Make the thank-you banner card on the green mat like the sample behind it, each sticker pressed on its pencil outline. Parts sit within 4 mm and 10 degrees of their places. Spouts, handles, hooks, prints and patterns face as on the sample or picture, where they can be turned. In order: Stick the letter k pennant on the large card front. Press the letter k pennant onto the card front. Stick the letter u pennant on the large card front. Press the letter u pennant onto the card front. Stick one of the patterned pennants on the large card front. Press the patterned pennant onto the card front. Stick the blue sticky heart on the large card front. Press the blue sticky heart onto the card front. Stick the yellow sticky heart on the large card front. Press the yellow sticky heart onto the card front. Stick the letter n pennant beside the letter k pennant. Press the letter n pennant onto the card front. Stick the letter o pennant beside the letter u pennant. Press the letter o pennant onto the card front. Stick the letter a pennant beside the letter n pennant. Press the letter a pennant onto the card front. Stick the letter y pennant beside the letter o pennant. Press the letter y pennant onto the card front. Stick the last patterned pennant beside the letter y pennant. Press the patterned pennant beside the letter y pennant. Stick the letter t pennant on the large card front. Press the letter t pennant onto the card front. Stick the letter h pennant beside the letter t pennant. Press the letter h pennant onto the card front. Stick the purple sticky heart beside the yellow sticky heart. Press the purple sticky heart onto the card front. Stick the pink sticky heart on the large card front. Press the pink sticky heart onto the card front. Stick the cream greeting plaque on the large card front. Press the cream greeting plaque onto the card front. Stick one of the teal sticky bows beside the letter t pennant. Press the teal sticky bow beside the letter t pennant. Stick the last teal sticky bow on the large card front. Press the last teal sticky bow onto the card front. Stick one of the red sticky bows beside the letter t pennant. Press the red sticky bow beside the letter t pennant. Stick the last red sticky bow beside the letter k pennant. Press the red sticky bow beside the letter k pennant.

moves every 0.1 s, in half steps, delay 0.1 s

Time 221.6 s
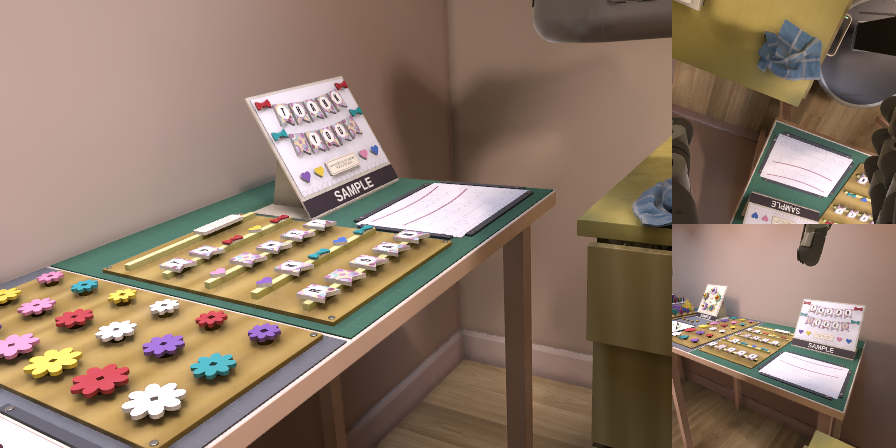C518 R619499517500600500472500404152t500408676i530590678m500590678r470590678e561381454

hold
Ri500503499r500503499
Ri500513494r500513494
Ri500521490r500521490
Ri500528482r500528482
Ri500521485r500521485
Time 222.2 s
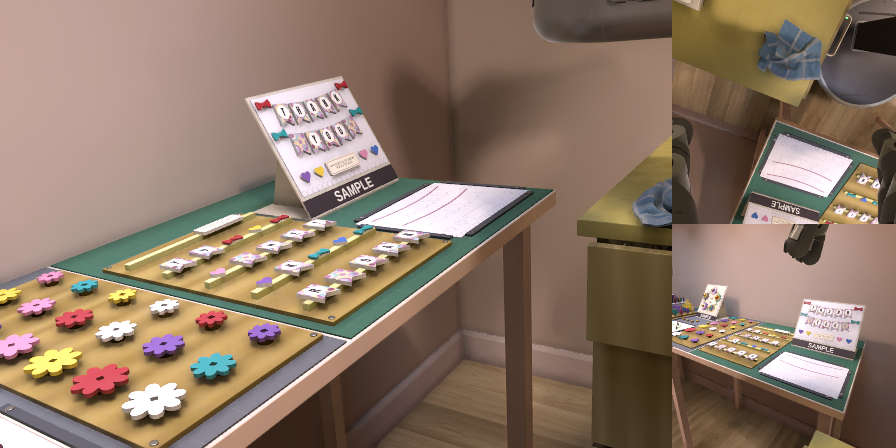C518 R619499517500600500472500404152t500408676i530606671m500590678r470606671e561381454

Ri500512490r500512490
hold
Ri500508494r500508494
Ri500507494r500507494
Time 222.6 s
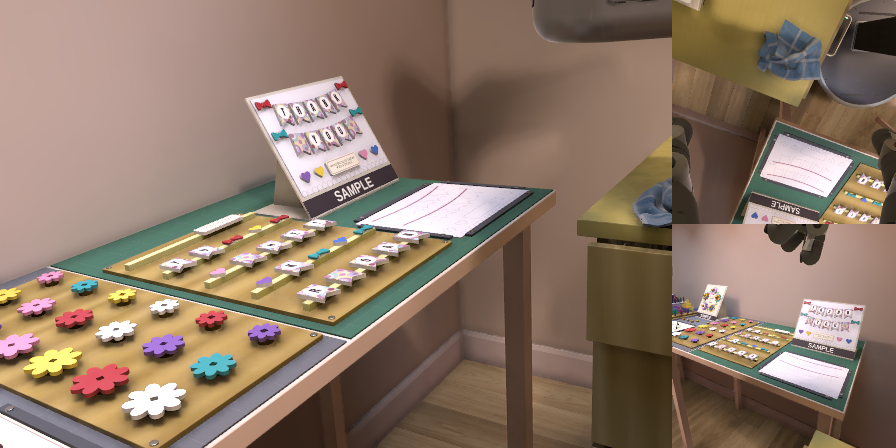C518 R619499517500600500472500404152t500407676i530618663m500590678r470618663e561381454

R500504500i500505496r500505496
R500514500i500503497r500503497e500514500
R500526500e500528498
R500536500e500538498
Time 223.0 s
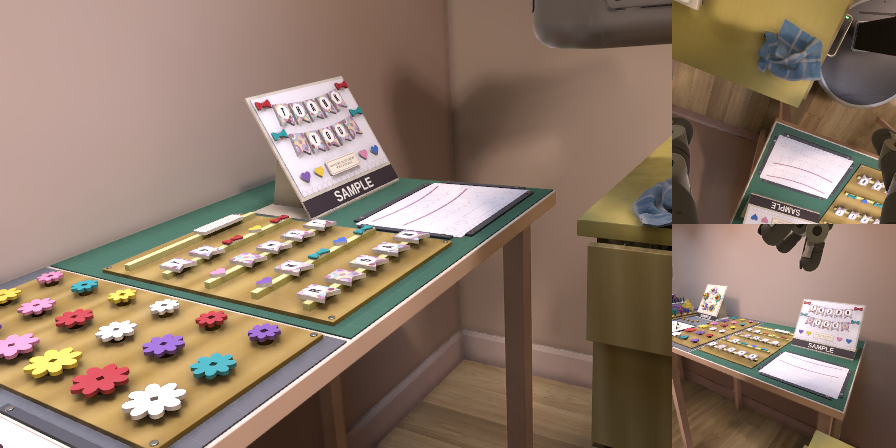C518 R619501517500600500472500404152t500407676i530624658m500590678r470624658e561382454

R500546500i500504497r500504497e500542502
R500552500e499544506
R500546500i500503497r500503497e498542504
R500540500i500501499r500501499e500540500
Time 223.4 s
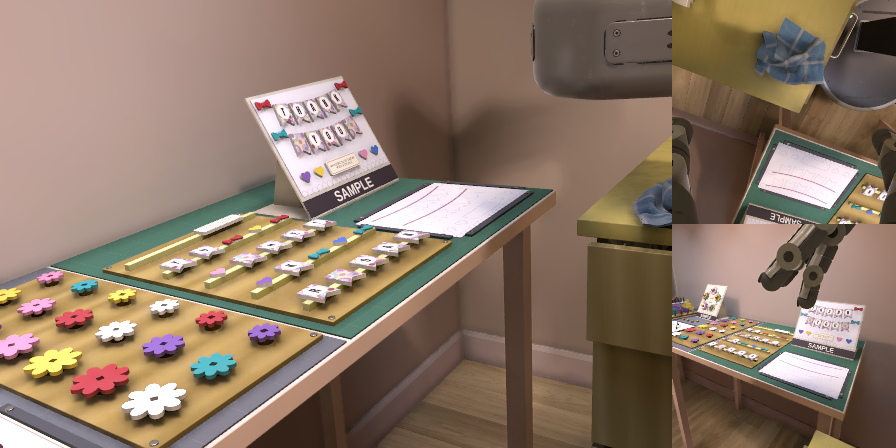C518 R619512517500600500472500404152t500407676i530624657m500590678r470624657e561391455

R500540500e500540498
R500540500e500540498
R500538500e500540498
R500538500e500540498
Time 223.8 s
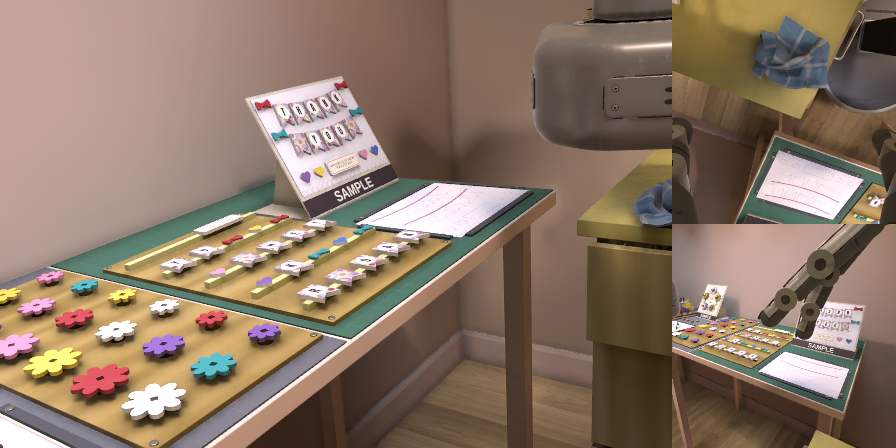C518 R619521517500600500472500404152t500407676i530625657m500590678r470625657e561400455

R500540500e500540500
R500540500e500540500
R500540500e500540500
R500538498e500540498
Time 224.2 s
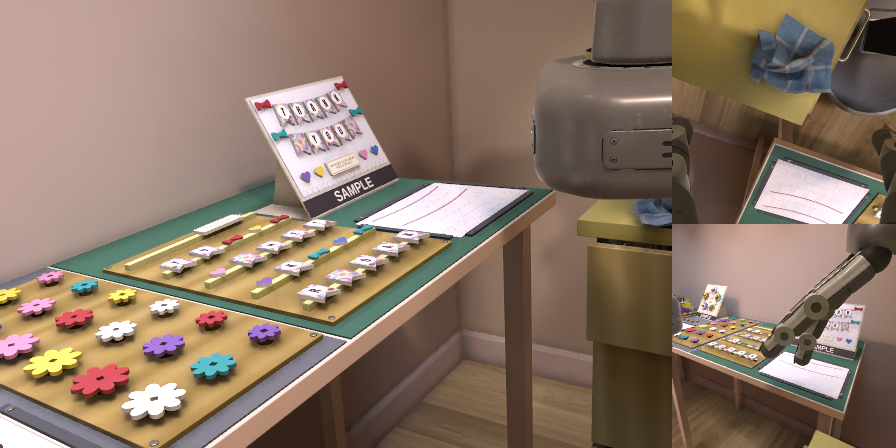C518 R619530517500600500472500404152t500407676i530625657m500590678r470625657e561409455

R500534500e500538496
R500524500e501534492
R500512500
hold
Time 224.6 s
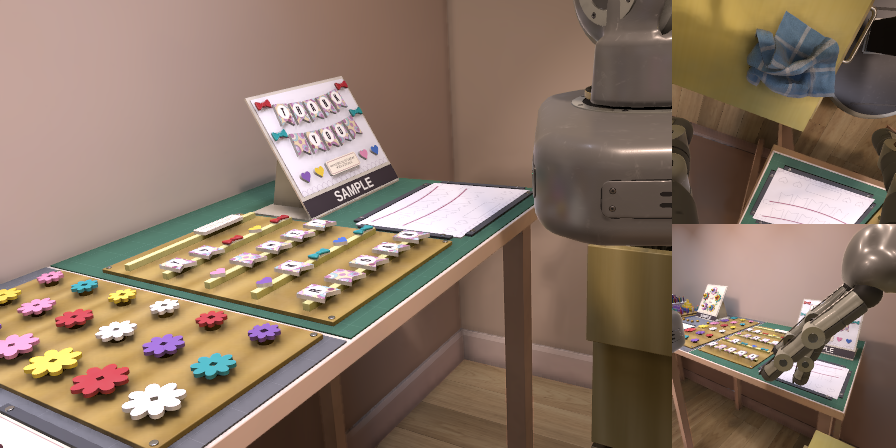C518 R619537517500600500472500404152t500407676i530625657m500590678r470625657e561418454

hold
hold
hold
R490500499500494500500t500502500m500499500
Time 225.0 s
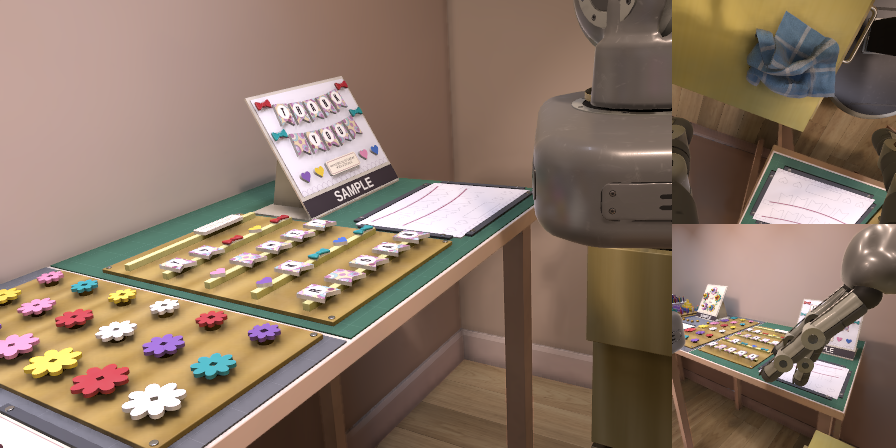C518 R619537517500600500472500404152t500407676i530625657m500590678r470625657e561418454

R478500500500488500500t500510500m500490500
R458502504500476500500t500512500m500488500
R438502505500464500500t500511499m500489499
R420502507500450500500t500509499m500490499
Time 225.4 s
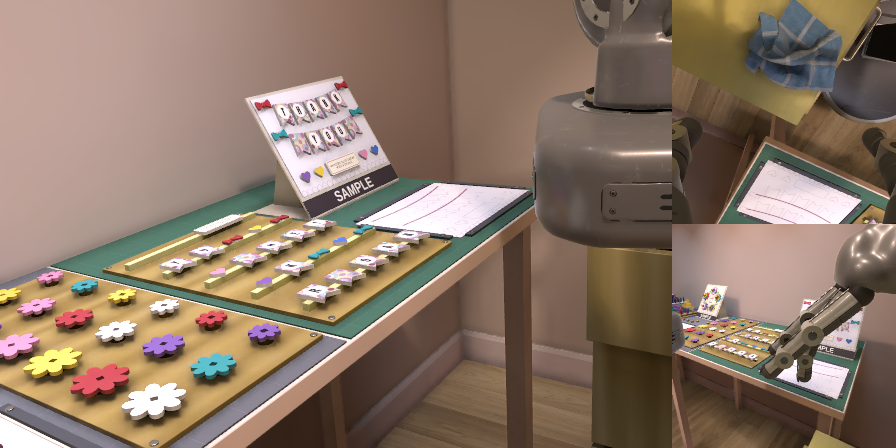C518 R612537517500600500486500401139t500417677i530625657m500580679r470625657e560417452

R408504506498440500500t500507500m500496500
R404504506498436500500t500507500m500495500
R402504506498436500500t500498501i500499501m500495501r500499501
R402502506500436500500t500505502i500495504m500481502r500495504
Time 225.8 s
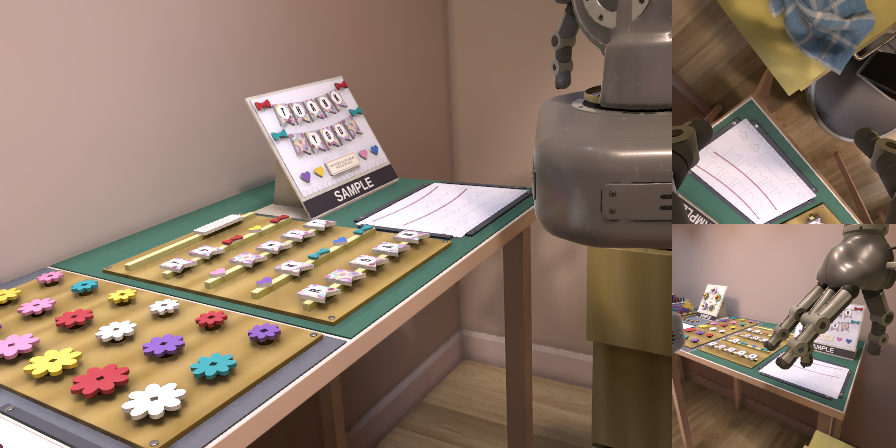C518 R592538519501600499531499405124t500426676i530625657m500573678r470625657e557414445

R402502506500436500500t500501500i500499500m500498500r500499500
R404502506500436500500t500504499i500501499r500501499
R408504506498438500500t500501499m500506499
R416502505498448502500t500501499m500504499
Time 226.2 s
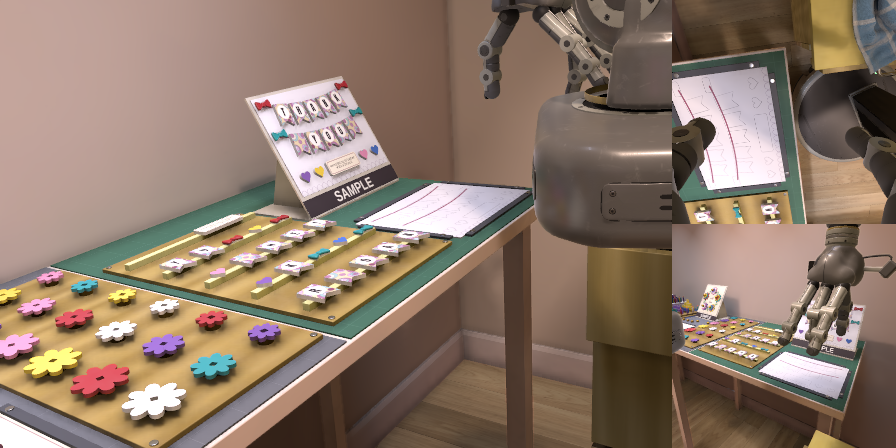C518 R570538520502600499573498432117t500427677i530624657m500567679r470624657e555413441

R430502506500460502500
R452502502500474500500
R472502500500484500500
R488500501
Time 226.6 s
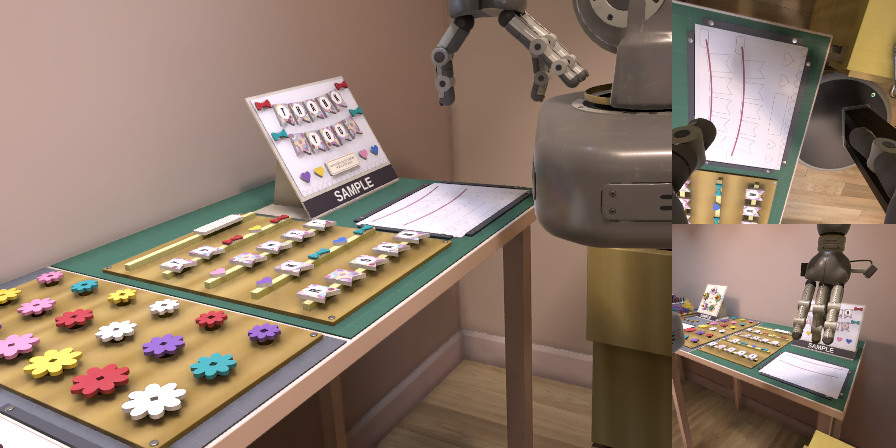C518 R557539521502600499589497455119t500428676i530625657m500570678r470625657e552413440

hold
R500500500500500502500
hold
hold
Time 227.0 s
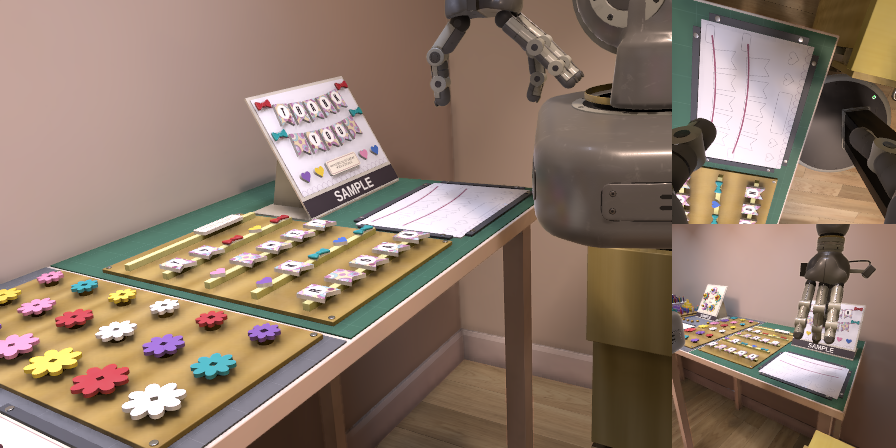C518 R556539521502600499590498456119t500428676i530625657m500570678r470625657e552413440

R498500496500492500500t500505500m500496500
R493500491500482500500t500513500m500488500
R486502483500468500500m500488500
R480504476500454500500m500488500
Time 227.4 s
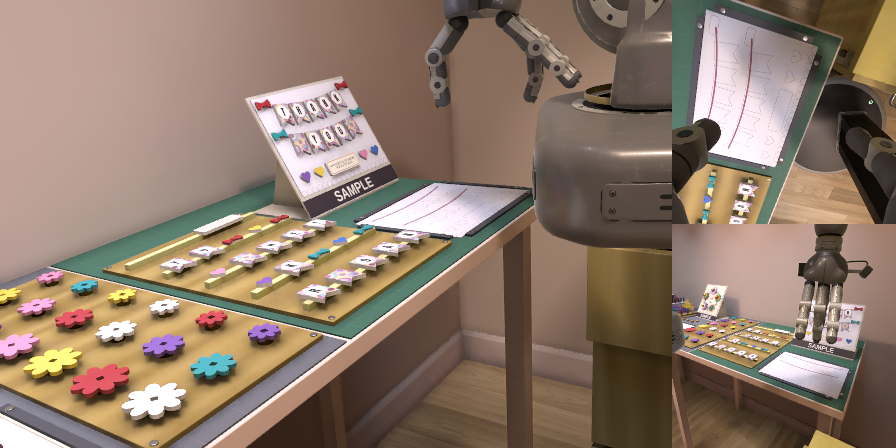C518 R555539520501600499594498465106t500435676i530625657m500563678r470625657e552413439

R471506466500436498500t500505500m500488500
R464506459500420498500t500503500m500488500
R460506453500414500500t500505500m500495500
R457508449500416500500t500508500m500496500
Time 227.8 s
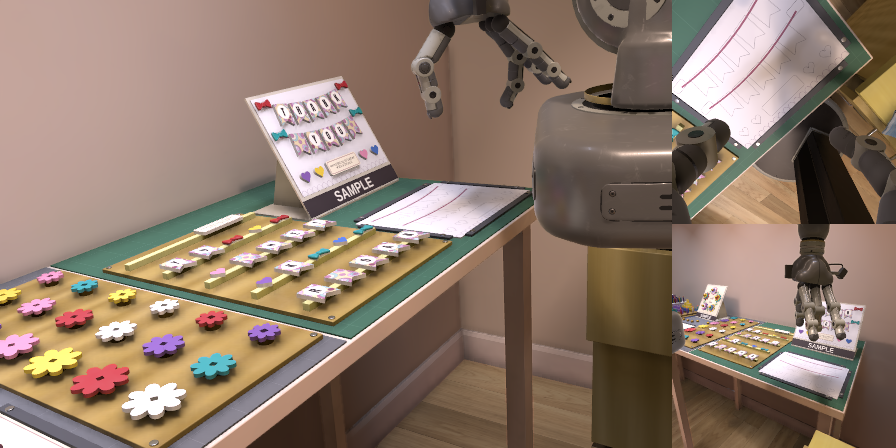C518 R548540512503600501598497518086t500441676i530625657m500549678r470625657e555411434

R457508447500416500500t500509500m500498500
R455508448500414500500t500499500i500499501m500496500r500499501
R455508448500414500500t500507499i500495504m500483498r500495504
R455508448500416500500t500500499i500500501m500499500r500500501
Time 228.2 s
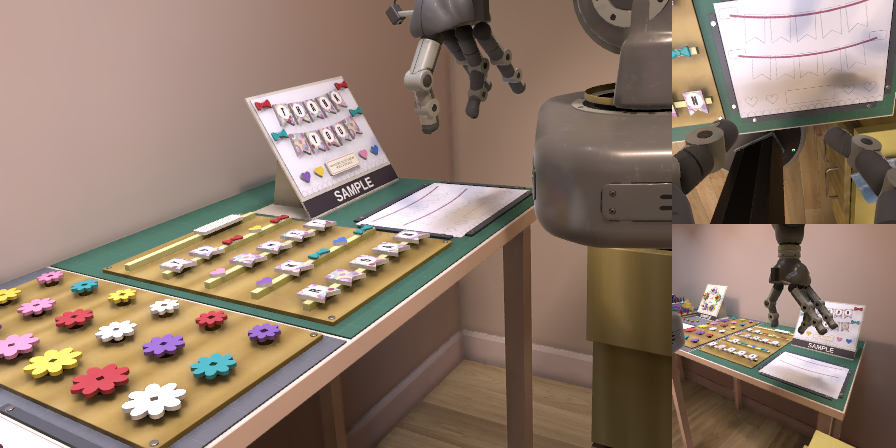C518 R538542500502600503566497575077t500447676i530625657m500546678r470625657e559409428

R455508448500416500500t500509499i500497503m500490499r500497503
R457510447498414500500t500503500i500503498m500508501r500503498
R457508447500414500500
R455508448500416500500
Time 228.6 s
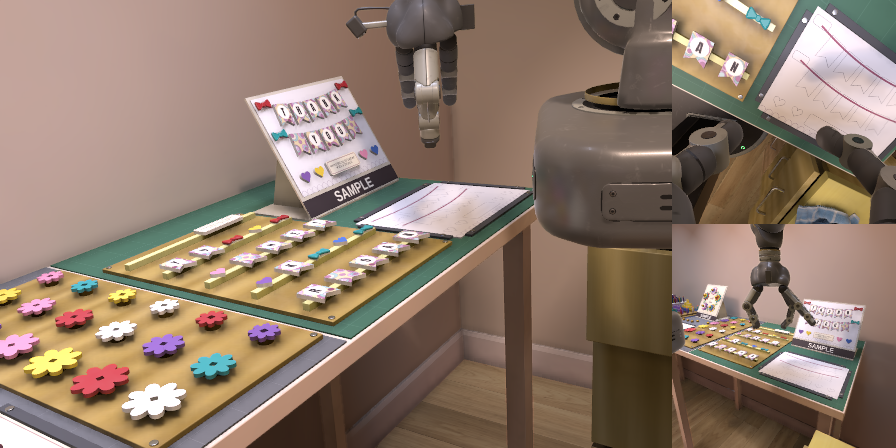C518 R528544489500600504505496600066t500452675i530624658m500541678r470624658e561408423

R455508448500416500500
R455508450498414500500
R457510447498414500500
R457508447500416502500
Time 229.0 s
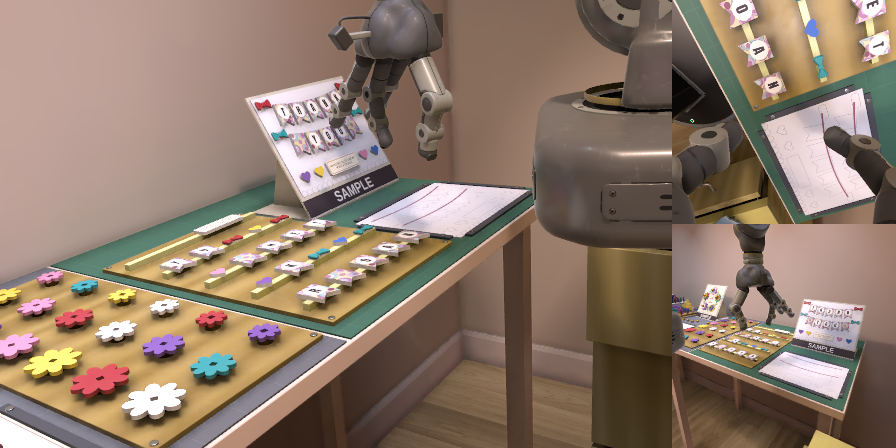C518 R518546477498600503442497581071t500452676i530624657m500546678r470624657e562407419

R457508449500416502500
R457508449498414502500
R455508450498414502500
R455508448500416500500
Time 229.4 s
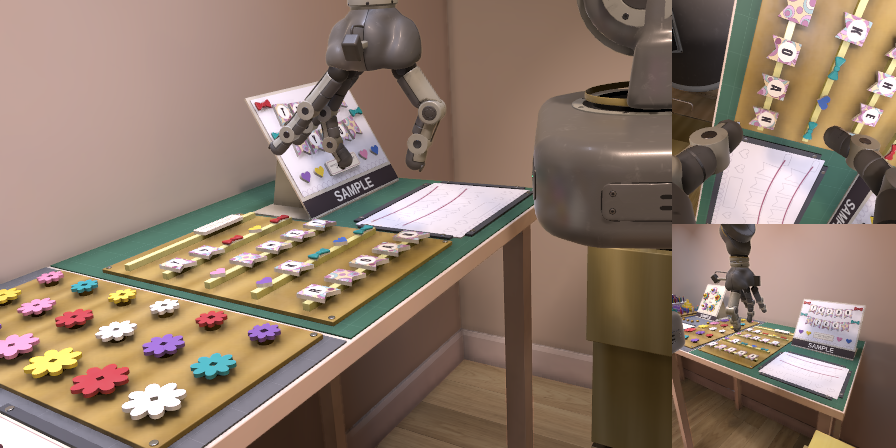C518 R508548465496600501404496528071t500452676i530624657m500546678r470624657e561407418

R455508448500416500500
R455508450498414502500
R460508453498414502500
R464508457498418502500
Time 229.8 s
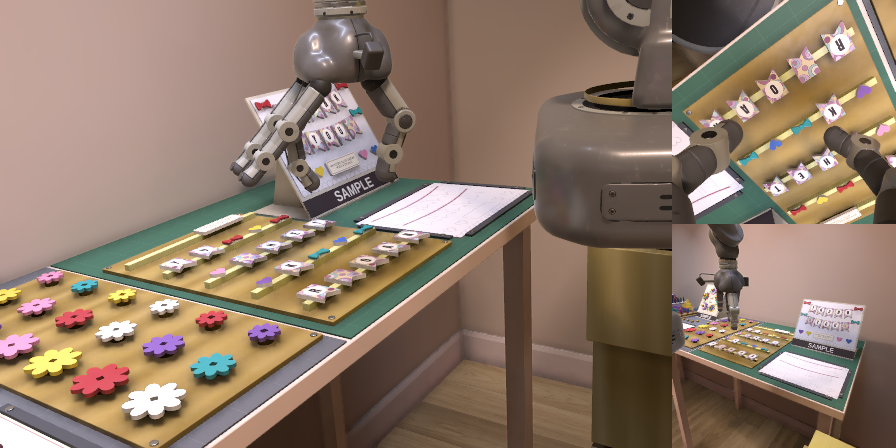C518 R499550454496600499407496463071t500452676i530624657m500546678r470624657e558408418

R469506465498430500500
R476504474498444500500
R484502483500462502500
R491502489500478502500
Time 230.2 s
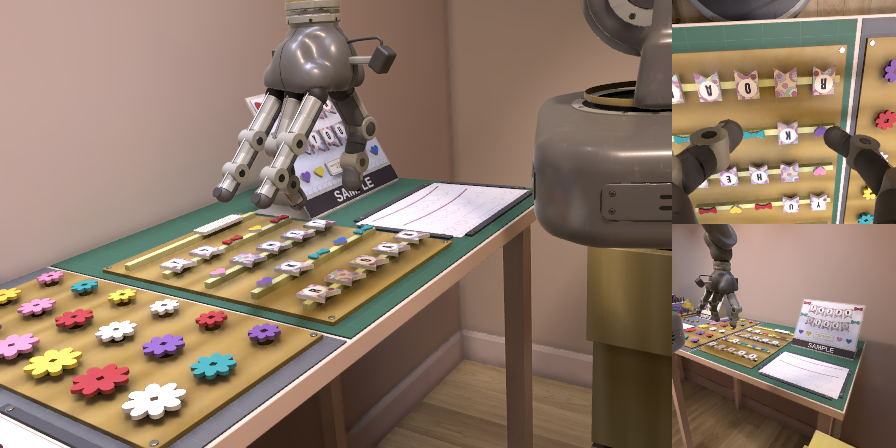C518 R492551447497600496436495423071t500452676i530624657m500546678r470624657e554408419

hold
hold
hold
hold
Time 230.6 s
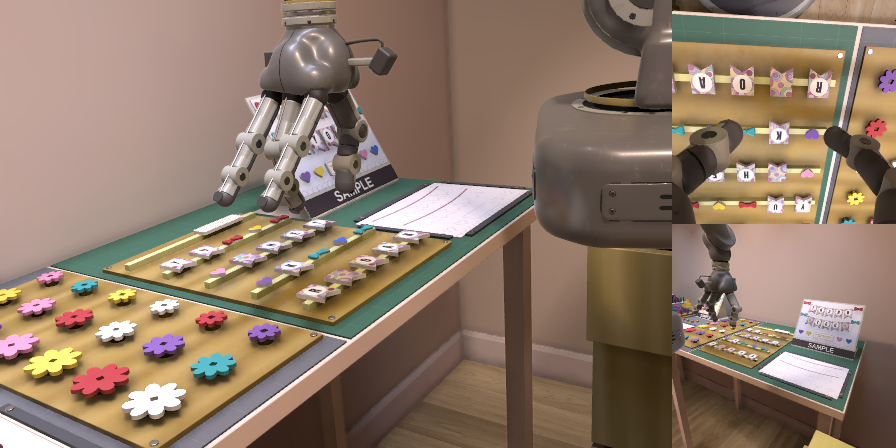C518 R492551446497600496441495419071t500452676i530624657m500546678r470624657e553408419

R491500507t500504494m500496494
R479500514t500509489m500489482
R464506525500500498500t500511483m500489483
R451516532t500511486m500490488
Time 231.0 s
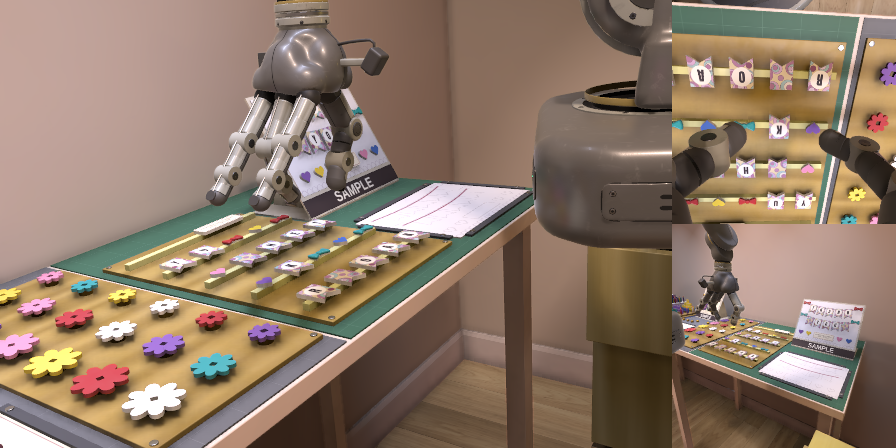C518 R488551448497600496441495419056t500458669i530624657m500537668r470624657e551409420

R454546530502500498500t500508491m500490496e438526544
R470576521504500498500
R485584509506500499500
R494574503506500499500t500502501
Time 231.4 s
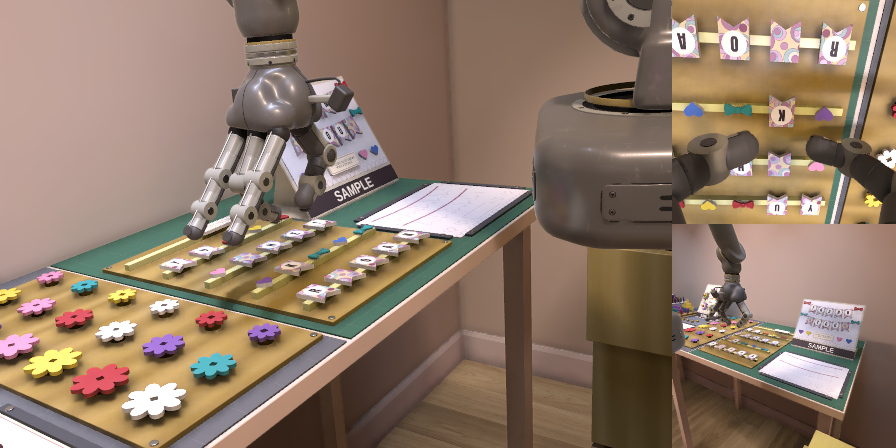C518 R480563453499600497441497419035t500469656i530624657m500527660r470624657e537415429

R500552498504500500500t500504502
R502530498502500500500
R502514500
hold
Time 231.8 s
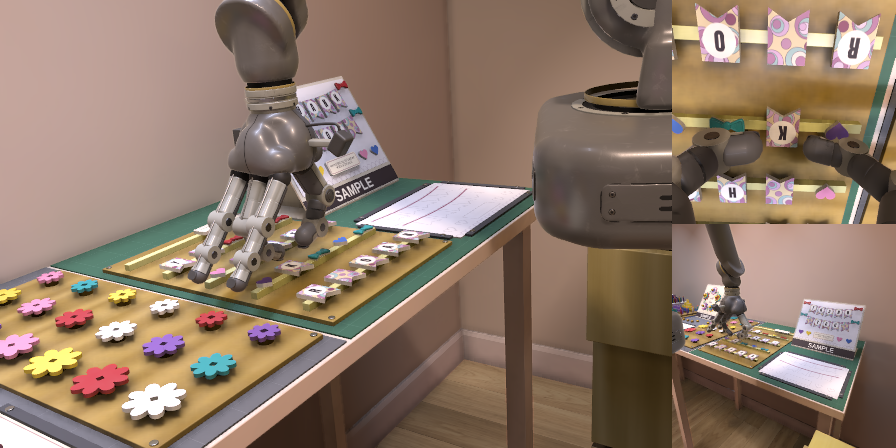C518 R480573453500600499441500419031t500471658i530624657m500525660r470624657e528420433

hold
hold
R500508500
R500516500
R498518500
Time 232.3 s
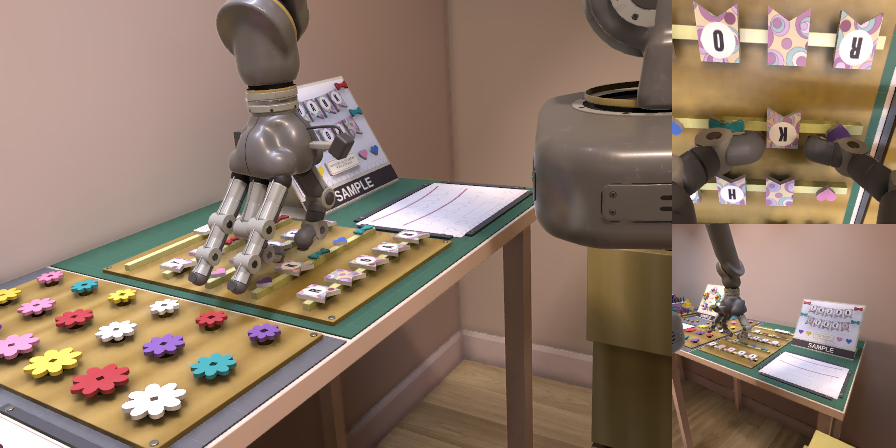C518 R480574453500600500441500419030t500472658i530624657m500525660r470624657e527421433

R500518500
R500512500
R500506500
R500504500
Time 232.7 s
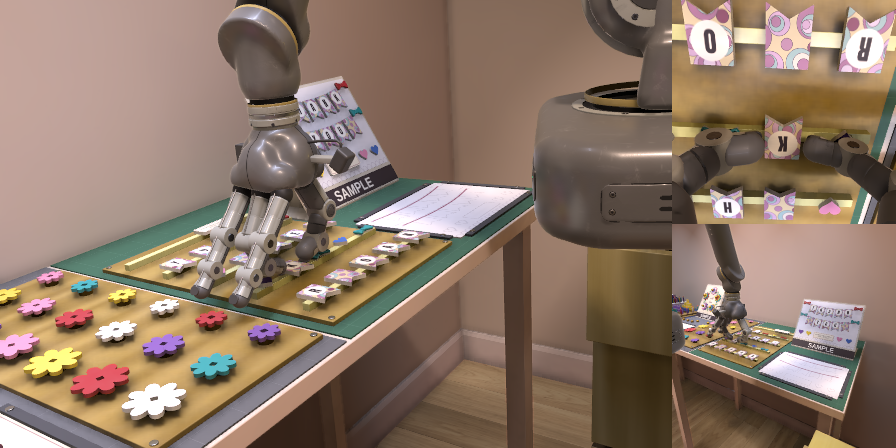C518 R480578453500600500441500419030t500473658i530624657m500525660r470624657e524423434

hold
hold
Rt500502500m500496500
Rt500503500m500495500
hold
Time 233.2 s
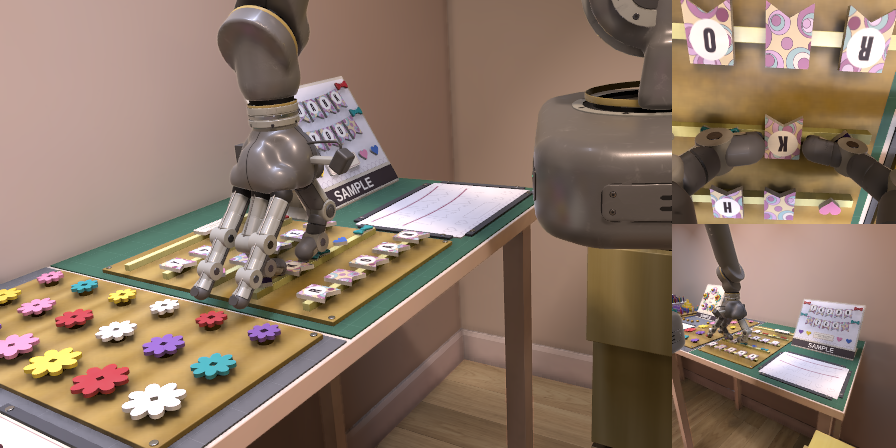C518 R480578454500600500441500419027t500473657i530624657m500524660r470624657e524423434

Rt500500501m500499500
Rt500501500i500499501m500497499r500499501
Rt500503499i500495504m500494498r500495504
Ri500491508r500491508
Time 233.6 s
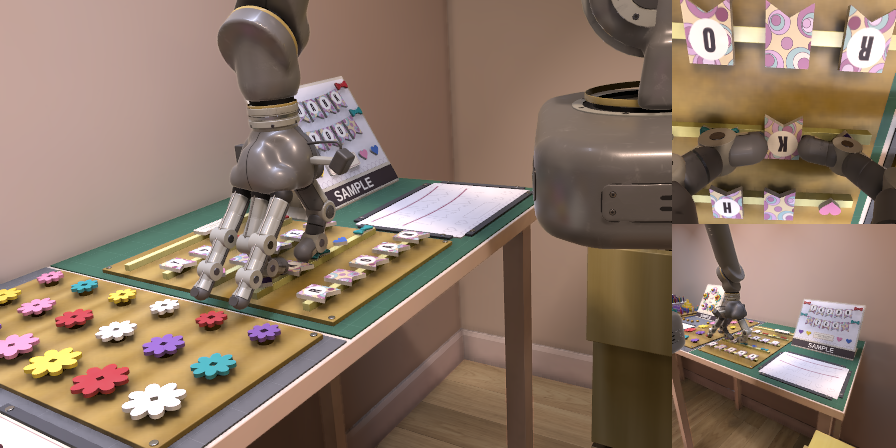C518 R480578454500600500441500419023t500475658i530624658m500521660r470624658e524423434

R500502500500506500500
R500500500498512502500i500492506m500494498r500492506
R502500500496514504500t500503499i500492506r500492506
R502500500494512505500i500492506r500492506
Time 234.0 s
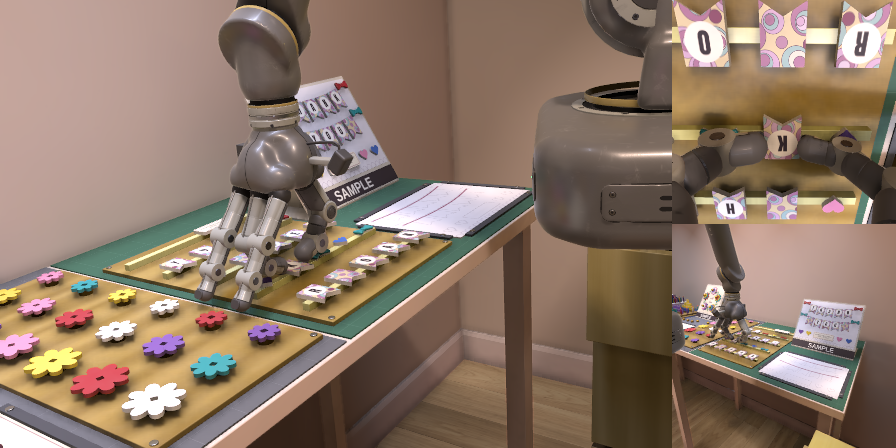C518 R480578454499600499437499423021t500475658i530614666m500520660r470614666e524423434

Rt500503499i500493504r500493504
R500500502i500499500m500498499r500499500
R500500500t500501500i500504497m500499500r500504497
Ri500502498r500502498
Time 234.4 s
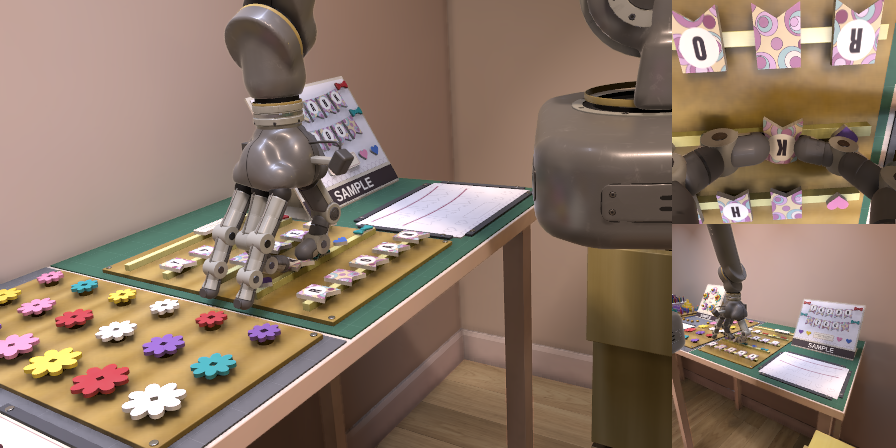C518 R480578454498600497434497425018t500477657i530607670m500518660r470607670e525422436

Ri500503498m500499500r500503498
R500494500i500504497m500499499r500504497
R502484502i500507495r500507495
R507470509i500507495m500499499r500507495
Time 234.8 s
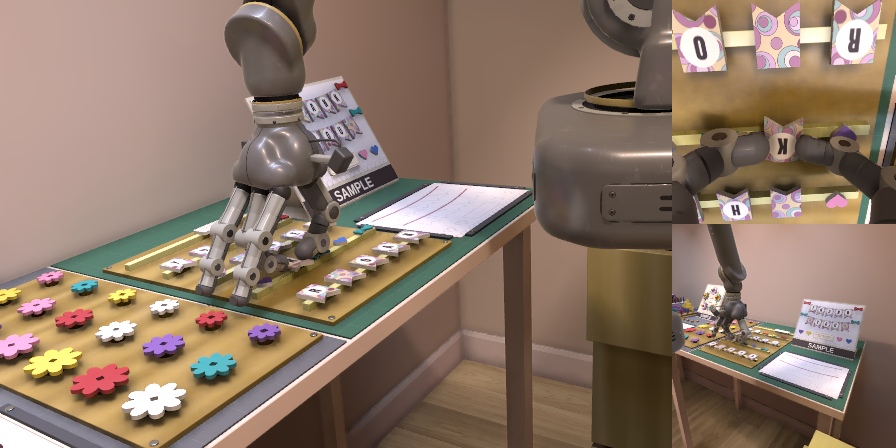C518 R480577454498600497434496425020t500476658i530612667m500519660r470612667e526422436

R514460521i500506495r500506495
R530460546t500501500i500505496r500505496
R546466568t500500501
R555476584500498500500t500501500i500503498r500503498
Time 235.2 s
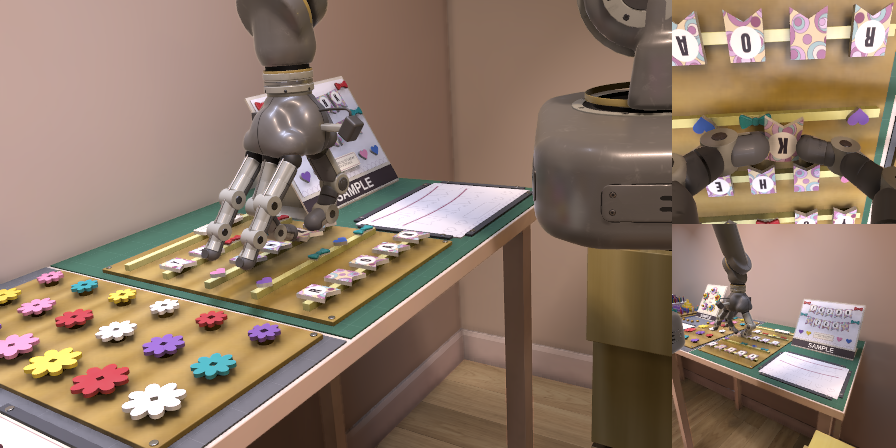C518 R485569461497600497434496425020t500476658i530619661m500520660r470619661e533418435

R560486589500494500500
R560494589500494500500t500501499i500501499r500501499
R560498589498494500500
R560500589500492500500i500501499r500501499
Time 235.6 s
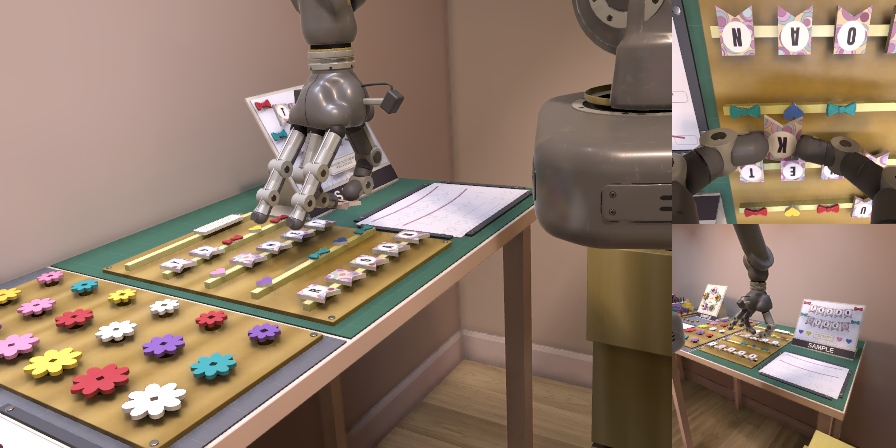C518 R498566480497600497437495423021t500476658i530621660m500520660r470621660e542417442

R560500589500492500500
R560500589500492500500m500499500
R560500591500492500500
R560500591500490500500
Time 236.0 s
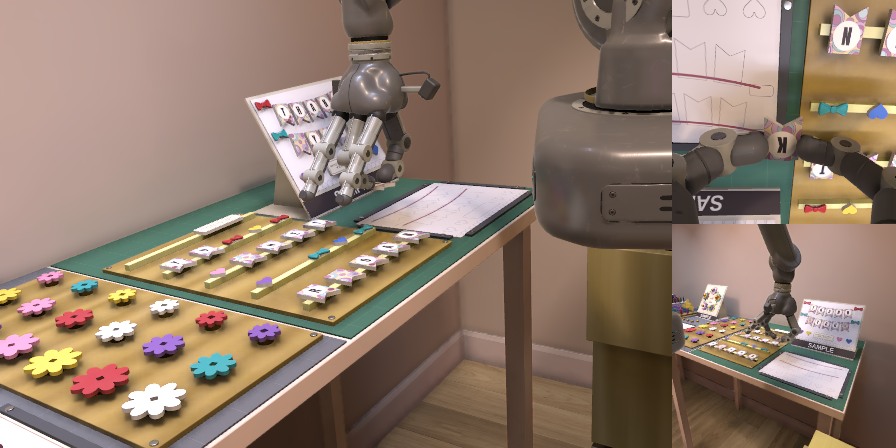C518 R511566500496600495442494419021t500476658i530623659m500520660r470623659e548419451

R560500589500490500500
R560502589500492500500
R560506589500492500500
R558514587500492500500
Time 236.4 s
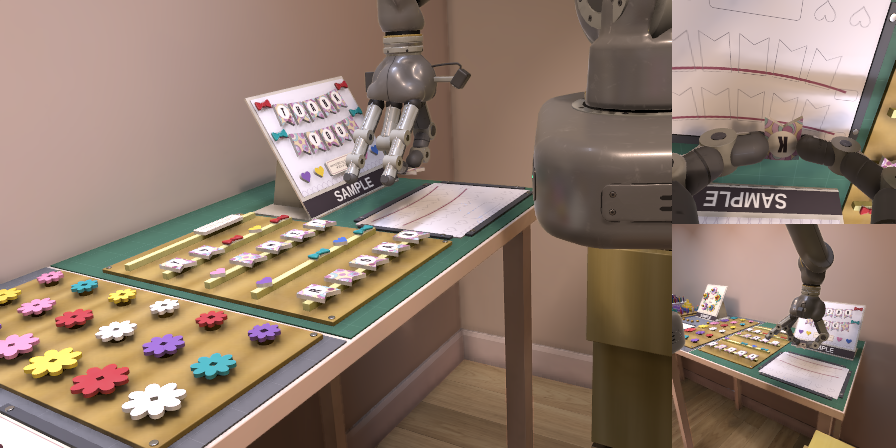C518 R525566520496600494448493415021t500476658i530623659m500520661r470623659e554424462

R555522584500494500500e515538553
R548534572500496500500
R537542557500496500500
R521540532500496500500
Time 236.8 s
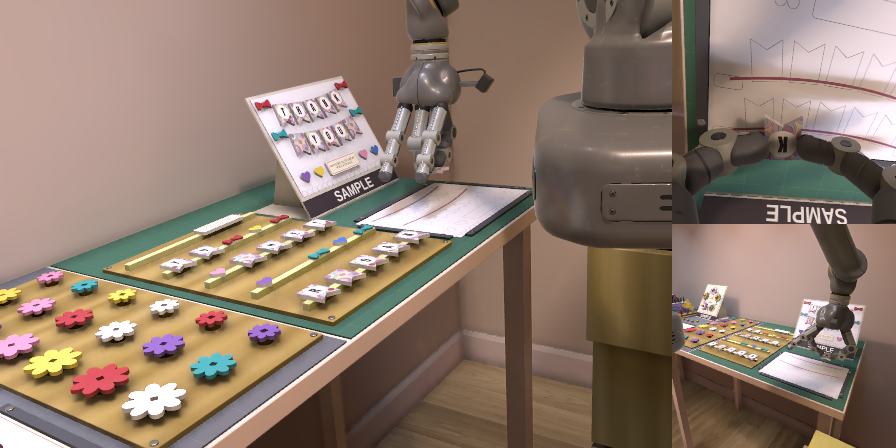C518 R536572538496600493453492412021t500476658i530623659m500520661r470623659e558433474

R507530511
R500514500
hold
hold
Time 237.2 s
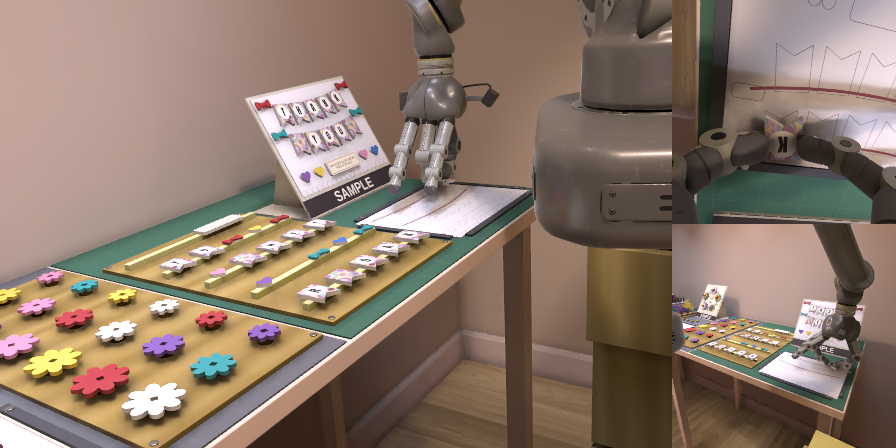C518 R538578541497600492454492412021t500476658i530623659m500520661r470623659e559438479

hold
R500506502
R500512502502498500500
R500514500
R498512498
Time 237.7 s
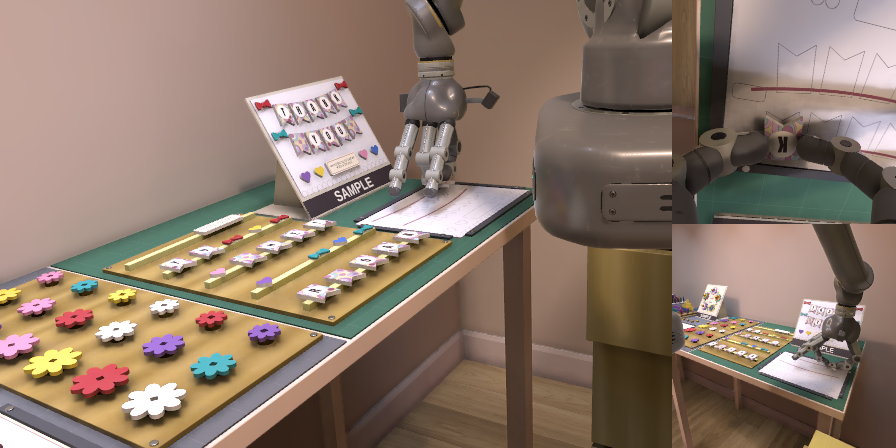C518 R538579541497600493454492411021t500476658i530622659m500520661r470623659e559438480

R500508500
R500506500
hold
R500500500
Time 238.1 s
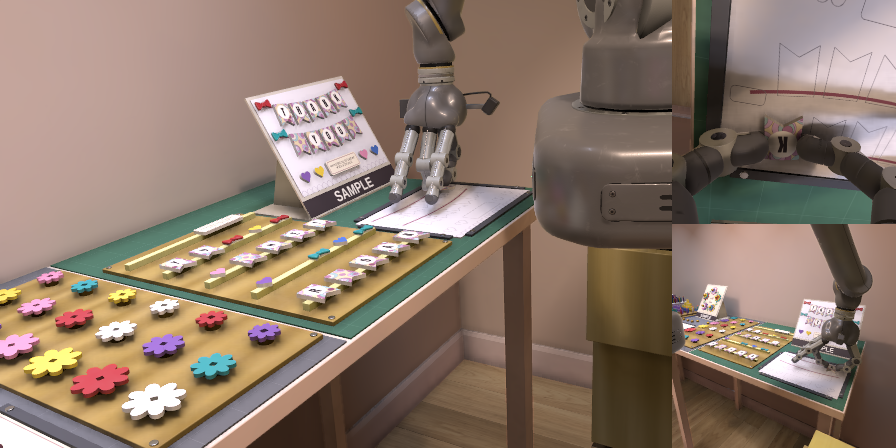C518 R538581541497600493455493411021t500476658i530623659m500520661r470623659e558439481

Rt500501500m500499500
Rt500499500m500501500
Rt500497500m500502500
Rt500496500m500504500
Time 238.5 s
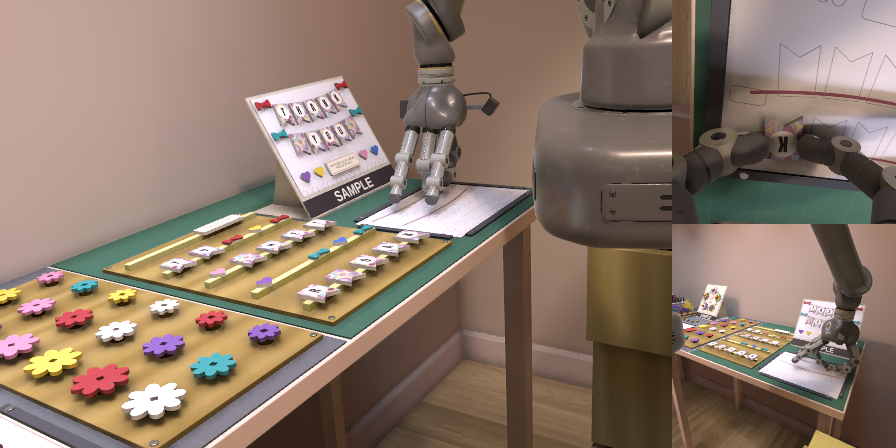C518 R538581541497600493455493411022t500476658i530623659m500520661r470623659e558439481

Rm500505500
Ri500501499r500501499
Ri500502499m500502499r500502499
hold
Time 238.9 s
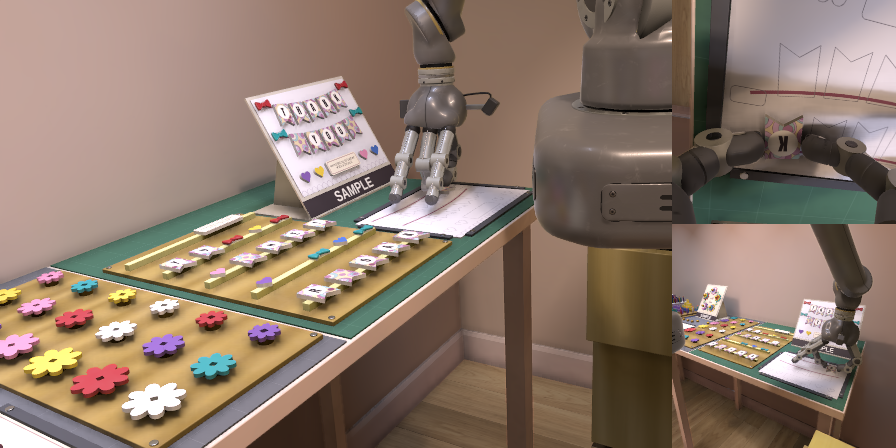C518 R538581541497600493455493411030t500472658i530623659m500525661r470623659e558439481

Ri500501499r500501499
hold
Ri500502498r500502498
Rt500501500
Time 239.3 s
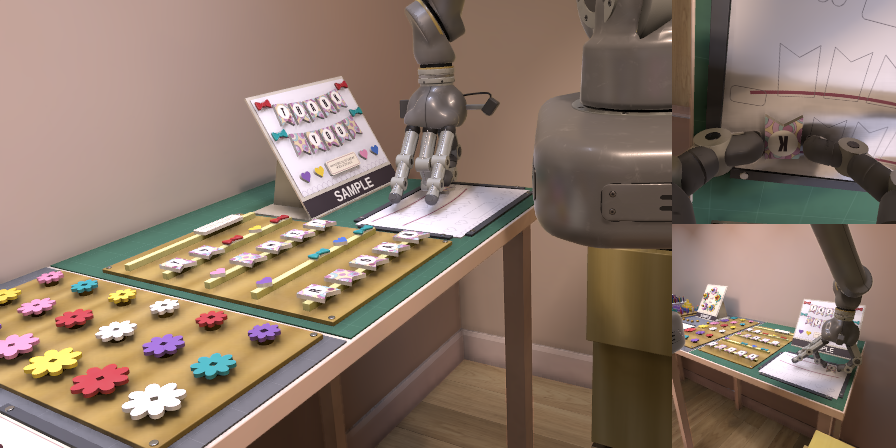C518 R538581541497600493455493411031t500472658i530622660m500525660r470622660e558439481

Ri500504496r500504496
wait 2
R500492500498500502500i500504496r500504496
R500484498496500502500i500503497
R495484486494500503500
R488492473492500503500
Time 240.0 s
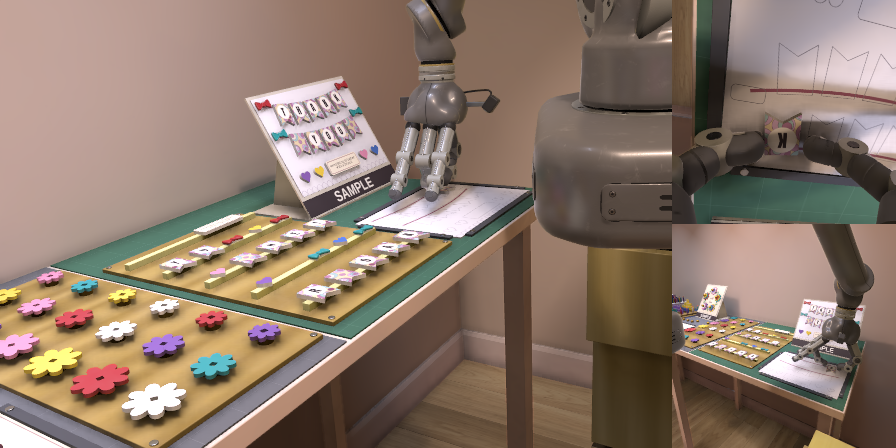C518 R538579541496600492455491411030t500472658i530622660m500525660r470622660e559439480

R487502471
R490508477i500503497
R493510487
R498512496
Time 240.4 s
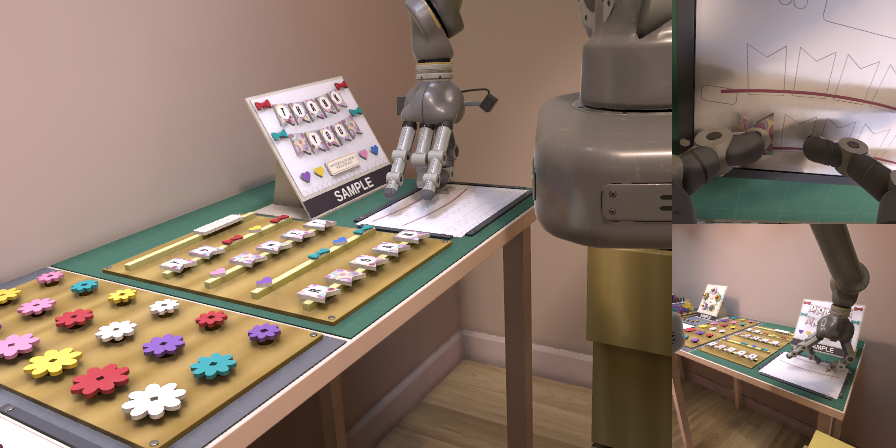C518 R536579535494599489455487412030t500472658i530621660m500525660r470622660e559438479

R500512500i500503497
R500514498t500499501
hold
Ri500503497
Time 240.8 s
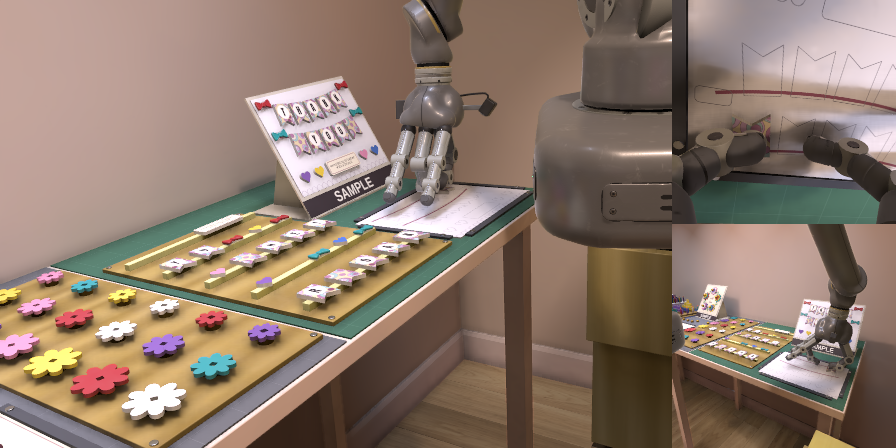C518 R535580535495599490455488412028t500474656i530619662m500525660r470622660e559438480

Rt500497503
Ri500503497
Rt500496504i500503497
R500500496i500503497
R498486496496500502500t500497503i500508493m500499500r500503497
R491466493t500499502i500506495r500504496
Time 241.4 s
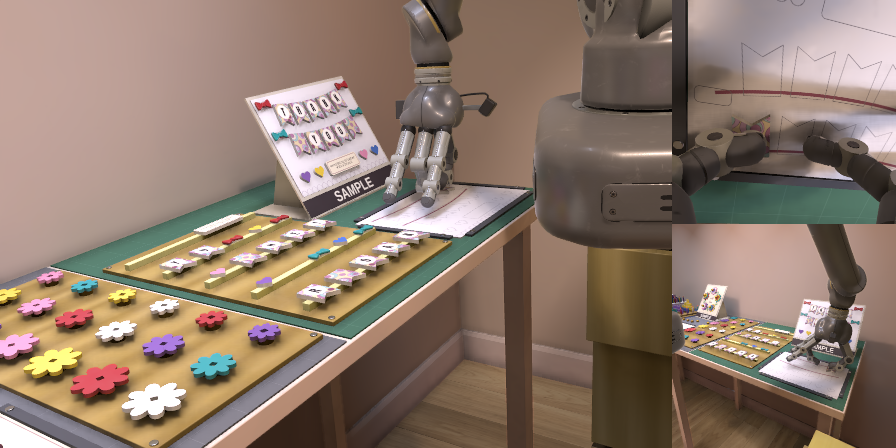C518 R535580535495599490455488412029t500473657i530616664m500525660r470622660e559438479

R481448486t500501500i500505496
R455448468500500500500t500501499i500505496
R432456454t500501499i500505496
R419470447502502498500i500504496
